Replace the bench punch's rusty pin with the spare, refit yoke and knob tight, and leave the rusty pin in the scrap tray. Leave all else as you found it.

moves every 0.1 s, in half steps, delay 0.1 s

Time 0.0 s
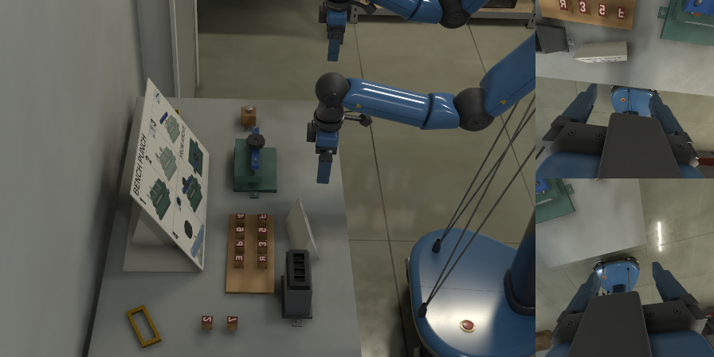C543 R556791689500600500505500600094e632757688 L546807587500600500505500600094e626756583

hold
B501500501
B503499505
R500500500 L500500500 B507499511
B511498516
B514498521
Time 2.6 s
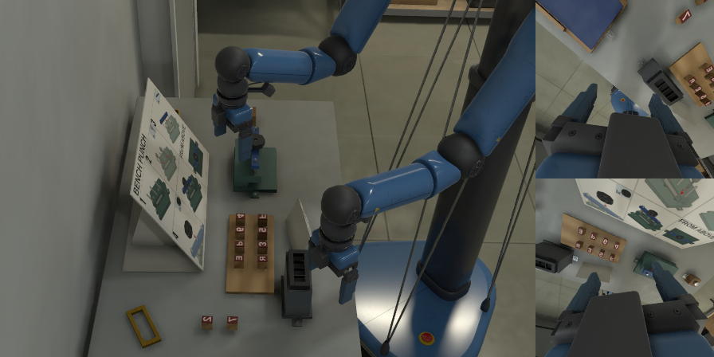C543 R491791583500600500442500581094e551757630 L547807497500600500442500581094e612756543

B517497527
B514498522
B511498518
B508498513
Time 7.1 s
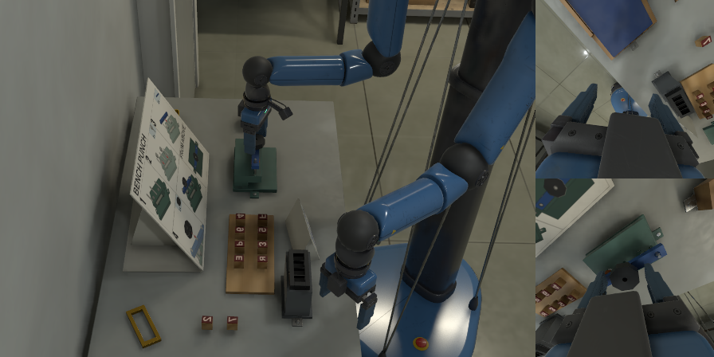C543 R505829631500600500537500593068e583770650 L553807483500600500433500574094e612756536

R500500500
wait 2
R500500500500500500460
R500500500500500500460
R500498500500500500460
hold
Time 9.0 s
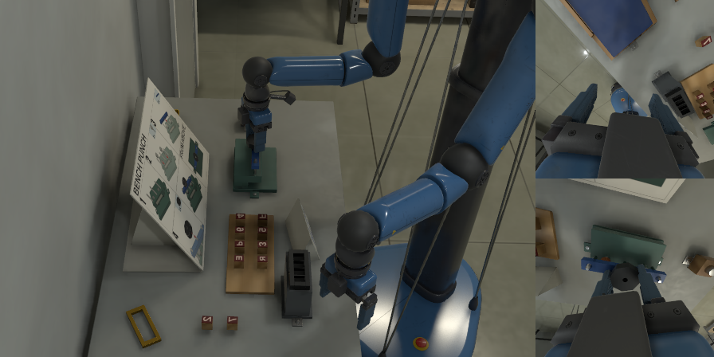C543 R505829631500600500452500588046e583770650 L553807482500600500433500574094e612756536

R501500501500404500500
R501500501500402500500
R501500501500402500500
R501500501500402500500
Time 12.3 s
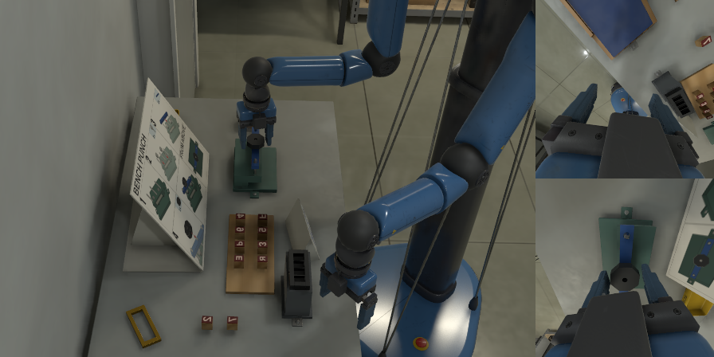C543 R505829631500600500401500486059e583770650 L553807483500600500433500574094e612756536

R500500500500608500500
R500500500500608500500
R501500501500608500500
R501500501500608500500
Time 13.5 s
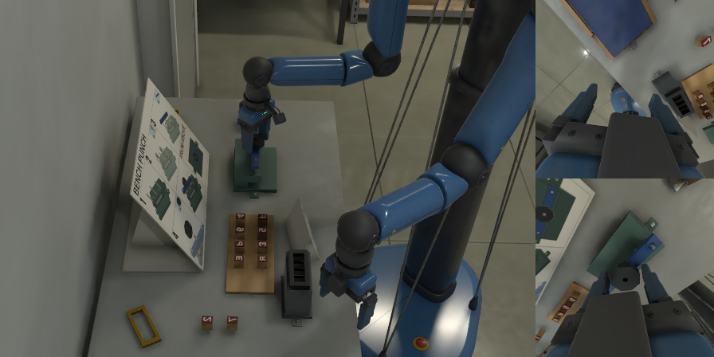C543 R505829631500600500569500572059e583770650 L553807483500600500433500574094e612756536

R500500500500608500500
R500498500500608500500
R500498500500606500500
R500500500500604500500
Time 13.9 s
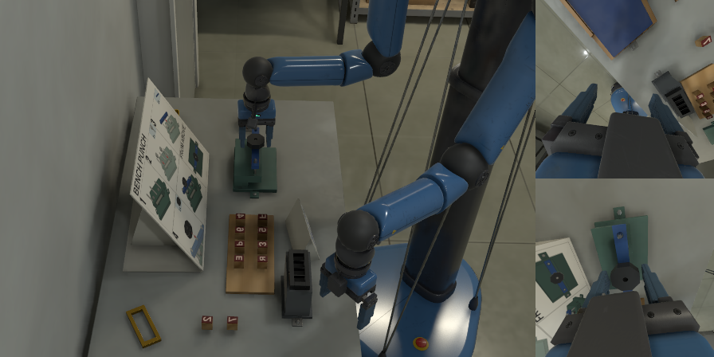C543 R505829631500600500600500498059e583770650 L553807483500600500433500574094e612756536

R501500501500590500500
R501500501500570500500
R500500500500540500500
hold
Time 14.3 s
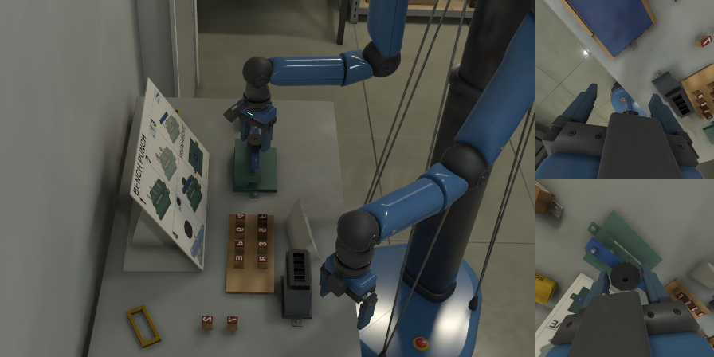C543 R505829631500600500576500435059e583770650 L553807483500600500433500574094e612756536

hold
hold
R500498500500500500460
R500498500500500500460
R500500500500500500460
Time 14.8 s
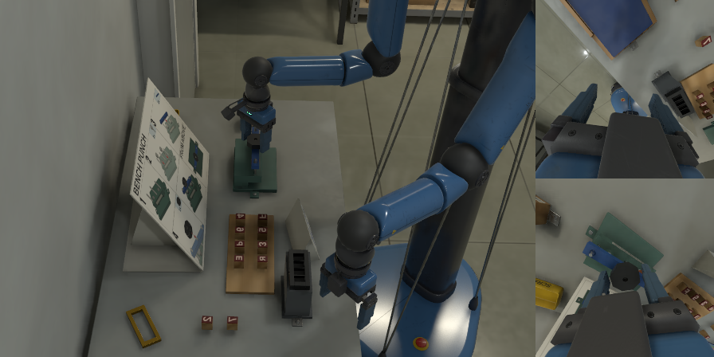C543 R505829631500600500572500431059e583770650 L553807483500600500433500574094e612756536

hold
R501500501501500501460
R501500501501500501490
R500500500500484500490
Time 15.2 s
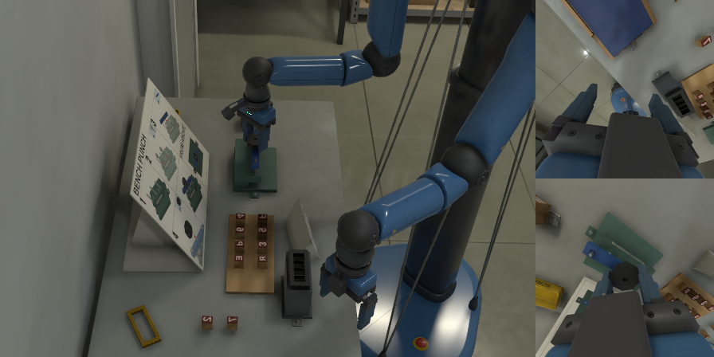C543 R505829631500600500572500431046e583770650 L553807483500600500433500574094e612756536

R500500500500454500490
R500500500500426500500
R500500500500406500500
R500500500500396500500
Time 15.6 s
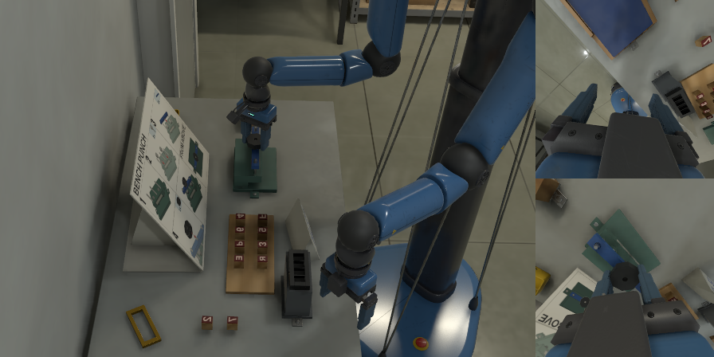C543 R505829631500600500591500458046e583770650 L553807483500600500433500574094e612756536

R500500500500392500500
R500500500500392500500
R500500500500394500500
R499500501500392500500
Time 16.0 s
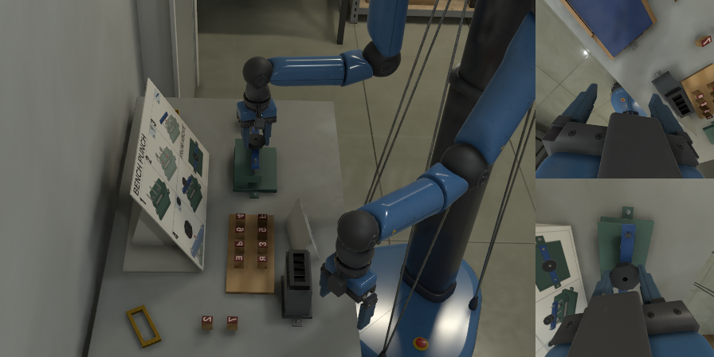C543 R506829631500600500593500537046e583770650 L553807483500600500433500574094e612756536

R499500501500392500500
R499500501500392500500
R500500500500394500500
R500500500500394500500
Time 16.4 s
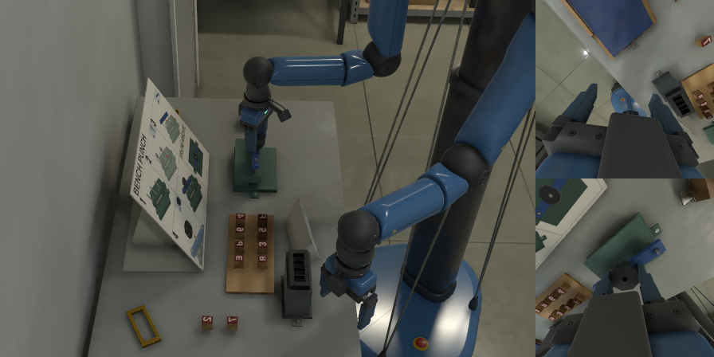C543 R506829631500600500536500593046e583770650 L553807483500600500433500574094e612756536

R499500499500392500500
R499500499500392500500
R499500499500392500500
R499500499500392500500
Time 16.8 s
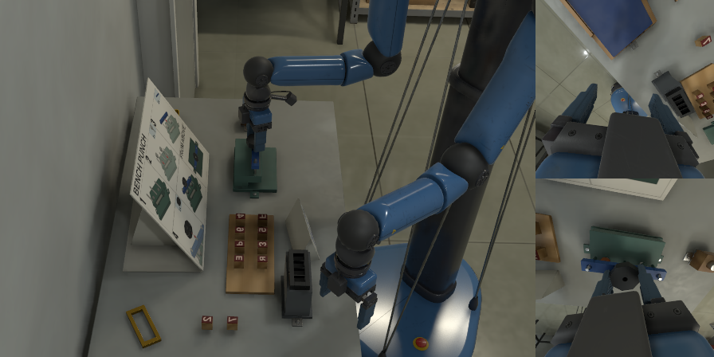C543 R506829631500600500456500590046e583770650 L553807483500600500433500574094e612756536

R499500499500392500500
R499500499500392500500
R499500499500394500500
R499500499500394500500
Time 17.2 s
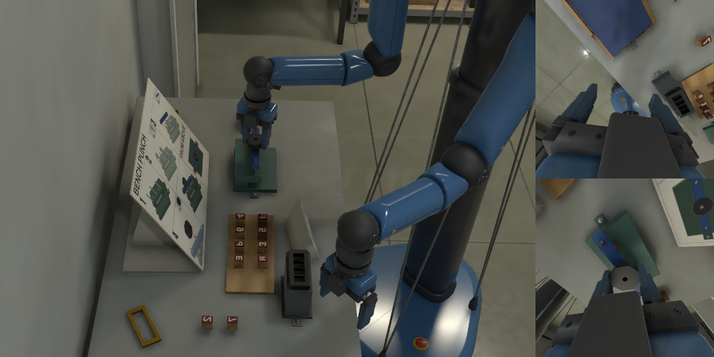C543 R505829631500600500404500528046e583770650 L553807483500600500433500574094e612756536

R500500497500392500500
R500500497501392499500
R501500499501392499500
R501498499500392500500
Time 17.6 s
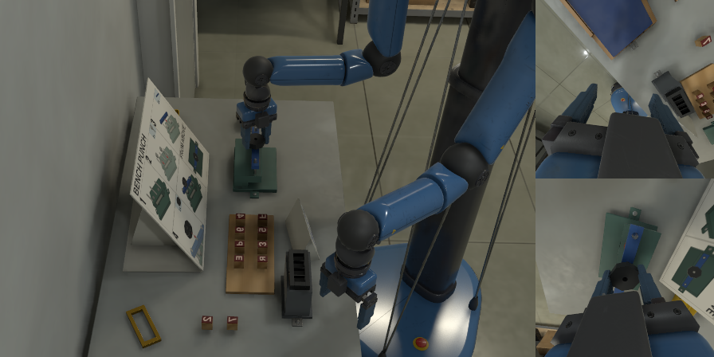C543 R505829631500600500414500449046e583770650 L553807483500600500433500574094e612756536

R501498499500392500500
R501498499501402499500
R501498499500418500500
R501498499500444500500
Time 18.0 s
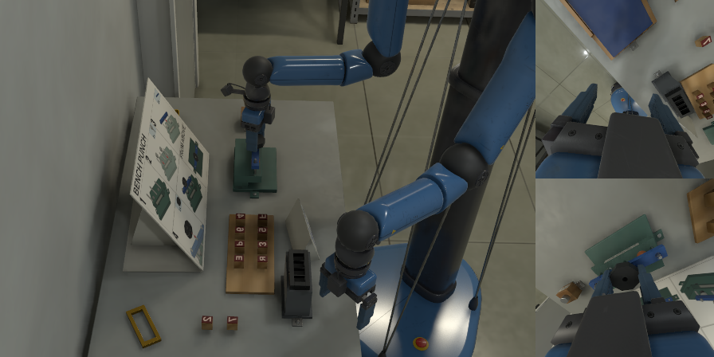C543 R505829631500600500477500403046e583770650 L552807483500600500433500574094e612756536

R501500499500476500500
hold
hold
R501500499500500500513
hold
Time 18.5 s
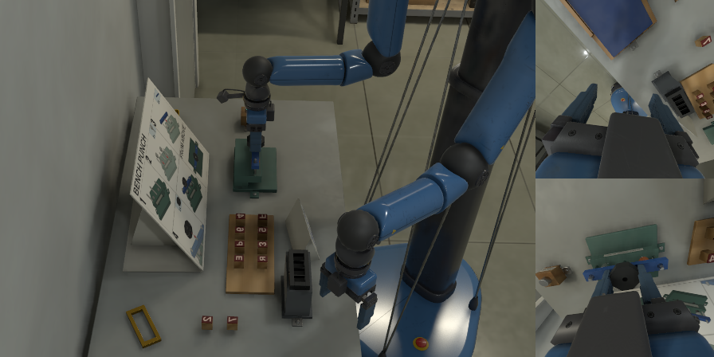C543 R505829631500600500502500400046e583770650 L553807483500600500433500574094e612756536

hold
hold
hold
hold
R501498501500516500500
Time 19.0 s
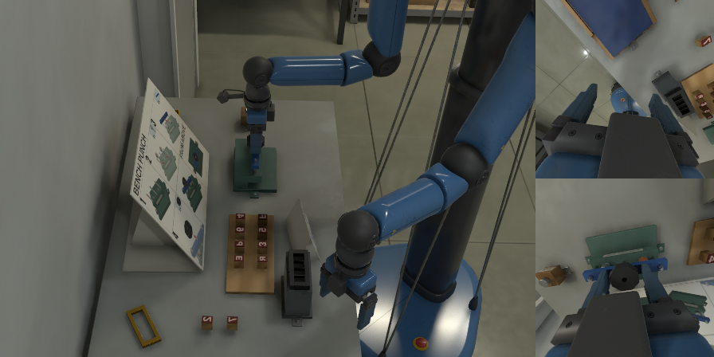C543 R505829631500600500502500400059e583770650 L553807483500600500433500574094e612756536

R500498503500546500500
R499500501500574500500
R500500500500594500500
R500500500500604500500
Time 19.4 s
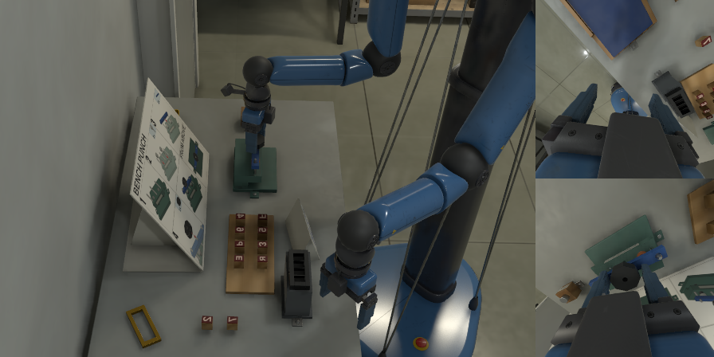C543 R505829631500600500461500408059e583770650 L553807483500600500433500574094e612756536

R500500500501608499500
R500498500501608499500
R500498500500606500500
R500500500500606500500
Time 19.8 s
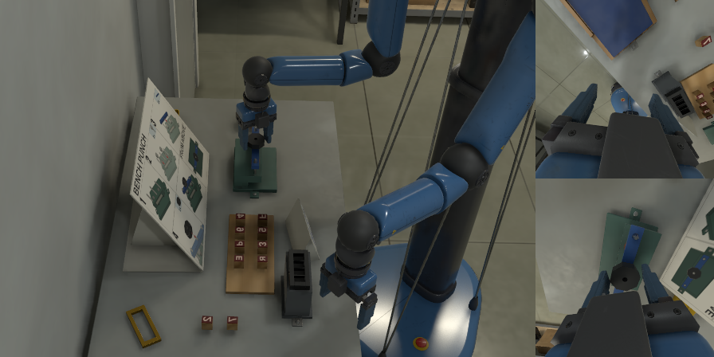C543 R505829631500600500406500466059e583770650 L553807483500600500433500574094e612756536

R500500500500608500500
R500500500500608500500
R500500500500606500500
R500500500500606500500
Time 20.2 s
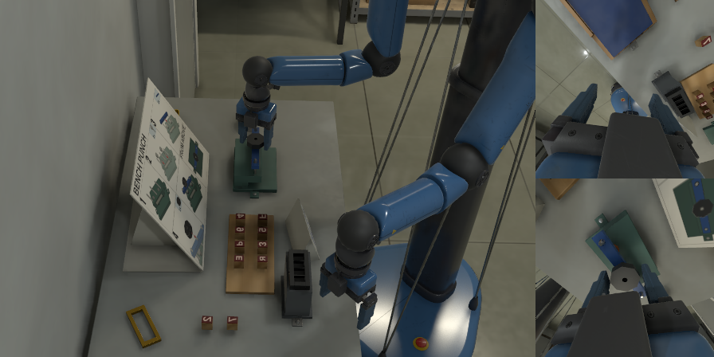C543 R505829631500600500411500546059e583770650 L553807483500600500433500574094e612756536

R500498500500608500500
R501498501500608500500
R501500501500608500500
R500500500500608500500
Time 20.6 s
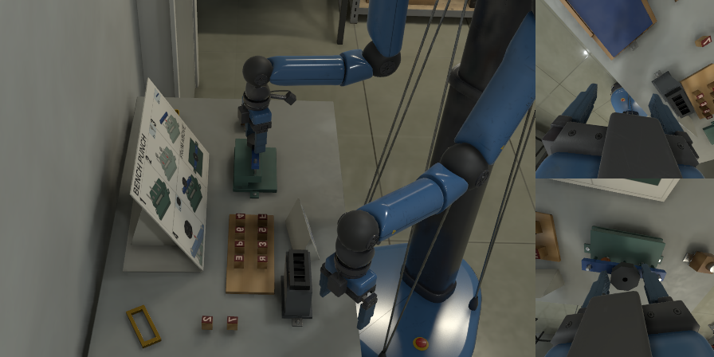C543 R505829631500600500474500596059e583770650 L553807483500600500433500574094e612756536

R500500500500606500500
R500500500500606500500
R501500499500608500500
R500498500500608500500
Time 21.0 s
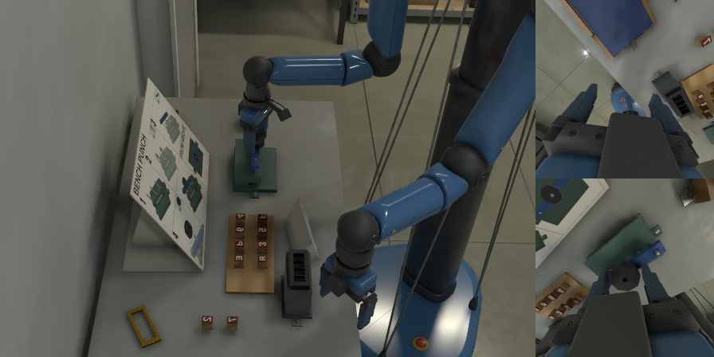C543 R505829631500600500553500585059e583770650 L553807483500600500433500574094e612756536

R500498500500606500500
R500500500500606500500
R500500500500608500500
R500500500500608500500
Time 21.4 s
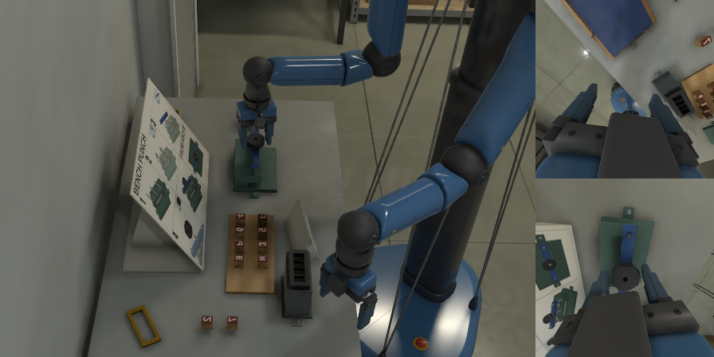C543 R505829631500600500598500519059e583770650 L553807483500600500433500574094e612756536

R500500500500608500500
R500498500500598500500
R500498500500582500500
R501500501500554500500
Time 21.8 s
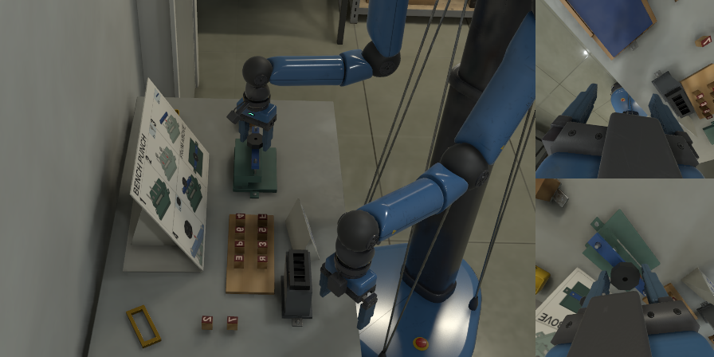C543 R505829631500600500583500445059e583770650 L553807483500600500433500574094e612756536

R501500501500524500500
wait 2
R500500500500500500460
R500500500500500500460
R500500500500498500460
